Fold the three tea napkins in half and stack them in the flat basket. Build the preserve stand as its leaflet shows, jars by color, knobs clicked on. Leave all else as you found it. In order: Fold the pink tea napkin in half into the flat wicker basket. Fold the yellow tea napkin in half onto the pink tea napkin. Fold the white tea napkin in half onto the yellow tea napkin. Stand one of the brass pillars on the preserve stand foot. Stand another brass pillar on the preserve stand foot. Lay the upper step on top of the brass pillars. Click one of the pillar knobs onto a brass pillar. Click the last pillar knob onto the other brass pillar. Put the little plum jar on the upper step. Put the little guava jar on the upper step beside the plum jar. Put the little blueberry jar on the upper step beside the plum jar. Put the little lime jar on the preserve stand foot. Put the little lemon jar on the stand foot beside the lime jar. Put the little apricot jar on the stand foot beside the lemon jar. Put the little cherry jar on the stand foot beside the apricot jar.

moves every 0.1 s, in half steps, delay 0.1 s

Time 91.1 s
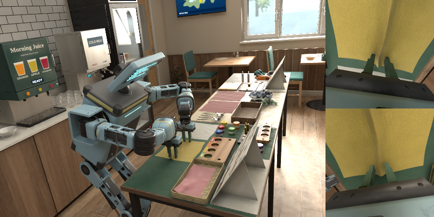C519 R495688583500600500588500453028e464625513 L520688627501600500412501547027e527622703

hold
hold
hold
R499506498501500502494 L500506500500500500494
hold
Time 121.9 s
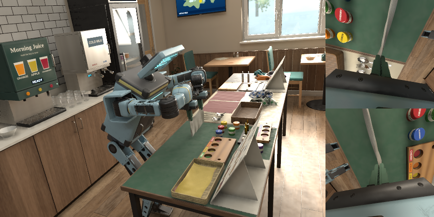C519 R530655639508600496588491454002e495606571 L554654685509600496412510547002e561607763

R503460489497500495500 L503462489497500495500
R502468490496500497500 L503470492
R502474495498500496500 L503474494498500496500
R501482497498500496500 L502482495498500496500
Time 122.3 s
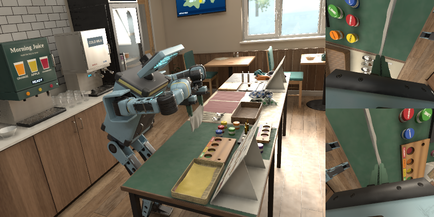C519 R530647638511599494588487454002e494601570 L555647683511599494412513546002e561603761

R501492497 L501492497
hold
L500500500
R500500500
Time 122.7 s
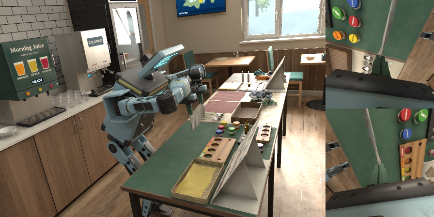C519 R530646637512599493588486454002e494600570 L555646683512599494412514546002e561603761

hold
hold
B500499500
B500496500
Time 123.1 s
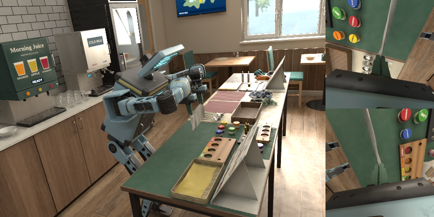C519 R530646637512599493588486454002e494600570 L555646683512599494413514546002e561603761

B500491500
B500486500
B500482500
B500479500
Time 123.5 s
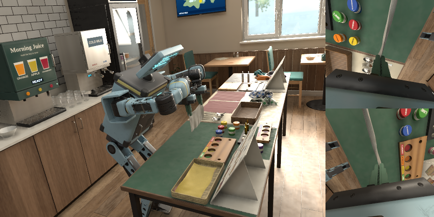C519 R528646632512599493588486454002e492600565 L552646678512599493413514546002e559603756

B501476500
B501472499
B500469499
B500467500
